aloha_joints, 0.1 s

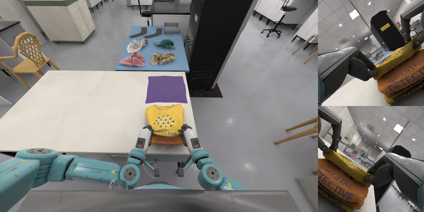R joints -9 33 -47 118 -69 -41 94, 372 -110 911, 65 22 -73, 74 5 67, 3, tips 16 34 124, 22 51 126, 6 53 125. L joints 37 30 -103 113 -53 -83 108, 372 38 912, 64 -22 -74, -74 5 -67, 2, tips 16 -34 124, 22 -51 126, 9 -51 126. Torso joints 398. Base. Head 0 52. Camera 116 0 1448, 62 0 -79, 0 -100 0
[0.647, 0.524, -1.793, 1.976, -0.934, -1.440, 1.882, 0.02, 0.016, -0.034, 0.124, 0.022, -0.051, 0.126, 0.009, -0.051, 0.126, -0.163, 0.582, -0.818, 2.062, -1.200, -0.715, 1.638, 0.03, 0.016, 0.034, 0.124, 0.022, 0.051, 0.126, 0.006, 0.053, 0.125, 0.398, 0.000, 0.000, 0.000, 0.000, 0.906]

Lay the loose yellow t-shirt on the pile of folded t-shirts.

[0.645, 0.527, -1.796, 1.975, -0.946, -1.442, 1.886, 0.00, 0.020, -0.070, 0.107, 0.019, -0.027, 0.114, 0.005, -0.039, 0.119, -0.166, 0.583, -0.818, 2.064, -1.203, -0.716, 1.639, 0.00, 0.019, 0.070, 0.107, 0.018, 0.024, 0.112, 0.005, 0.043, 0.119, 0.398, 0.000, 0.000, 0.000, -0.002, 0.906]
